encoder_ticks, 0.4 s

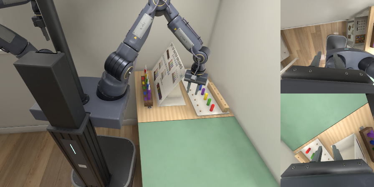R joints 22 36 -76 105 44 51 82, 138 -586 193, -2 1 -100, 26 97 1, 34. L joints -17 -21 1 121 -18 87 20, 235 235 423, 0 -1 -100, 0 -100 1, 40. Torso joints 589. Base. Camera -591 -410 806, 73 12 -67, 15 -99 -2
2304,2455,1185,3240,2547,2632,2981,34,1859,1805,2061,3427,1839,3034,2274,40,589,0,0,2048

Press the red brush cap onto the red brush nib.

2523,2595,1321,2964,2616,2714,3018,34,1859,1806,2062,3427,1839,3034,2275,40,589,0,0,2048
